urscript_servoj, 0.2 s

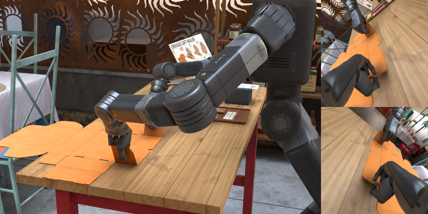R joints 40 30 -59 93 67 -60 -32, 420 -41 24, 0 0 -100, 20 98 0, 0, tips 17 34 107, 19 52 106, 7 43 63, -10 43 58, -22 41 52. L joints 41 54 -60 91 94 -55 -59, 422 234 24, 0 1 -100, -20 98 1, 0, tips 18 -33 107, 20 -50 106, 7 -44 66, -10 -42 60, -21 -40 53. Torso joints 357. Base. Camera -70 1402 574, 29 -91 -29, -95 -31 0
servoj([0.7053, 0.5247, -1.0352, 1.6296, 1.1729, -1.0386, -0.5668]) # right
rq_move(255) # right
set_thumb([0.017, 0.034, 0.107]) # right
set_index([0.019, 0.052, 0.106]) # right
set_middle([0.007, 0.043, 0.063]) # right
set_ring([-0.010, 0.043, 0.058]) # right
set_little([-0.022, 0.041, 0.052]) # right
servoj([0.7235, 0.9468, -1.0528, 1.5891, 1.6442, -0.9652, -1.0280]) # left
rq_move(255) # left
set_thumb([0.018, -0.033, 0.107]) # left
set_index([0.020, -0.050, 0.106]) # left
set_middle([0.007, -0.044, 0.066]) # left
set_ring([-0.010, -0.042, 0.060]) # left
set_little([-0.021, -0.040, 0.053]) # left
set_torso([0.357])
set_base([0.000, 0.000, 0.0000])

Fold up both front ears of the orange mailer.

servoj([0.6591, 0.5840, -1.0402, 1.7357, 1.1403, -1.0271, -0.5103]) # right
set_thumb([0.018, 0.043, 0.101]) # right
set_index([0.020, 0.046, 0.104]) # right
set_middle([0.007, 0.045, 0.063]) # right
set_ring([-0.010, 0.043, 0.057]) # right
set_little([-0.022, 0.042, 0.051]) # right
servoj([0.6786, 0.9970, -1.0599, 1.7006, 1.6064, -0.9172, -0.9577]) # left
set_thumb([0.019, -0.040, 0.102]) # left
set_index([0.021, -0.044, 0.102]) # left
set_middle([0.006, -0.044, 0.064]) # left
set_ring([-0.010, -0.042, 0.059]) # left
set_little([-0.021, -0.040, 0.052]) # left
set_base([0.000, 0.000, -0.0003])
